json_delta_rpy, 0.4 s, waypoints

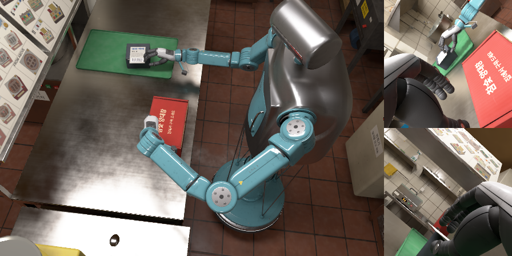R 628 -340 935, 81 8 -59, 58 6 81, 24, tips 15 27 125, 21 67 125, 4 66 125. L 535 140 1050, 19 -21 -96, -11 97 -24, 46, tips 15 -16 125, 21 -77 126, 4 -77 126. Base. Camera 363 790 2115, 1 -54 -84, -100 -9 4

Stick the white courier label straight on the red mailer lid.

{"right": {"position": {"x": 0.0, "y": -0.1, "z": 0.1}, "rotation": {"roll": 0.0, "pitch": 0.1, "yaw": 0.0}, "thumb": {"thumb_x": -0.2, "thumb_y": -0.6, "thumb_z": 0.1}, "index": {"index_x": 0.0, "index_y": -0.8, "index_z": 0.2}, "middle": {"middle_x": 0.0, "middle_y": 0.1, "middle_z": 0.0}}, "left": {"position": {"x": 0.2, "y": 0.0, "z": -0.3}, "grip": 0.36, "thumb": {"thumb_x": -0.2, "thumb_y": -8.7, "thumb_z": -1.4}, "index": {"index_x": 0.0, "index_y": 8.3, "index_z": -1.5}, "middle": {"middle_x": 0.0, "middle_y": 5.1, "middle_z": -1.5}}, "base": {"forward": -0.1, "left": -0.2, "turn_left": 0.0}}
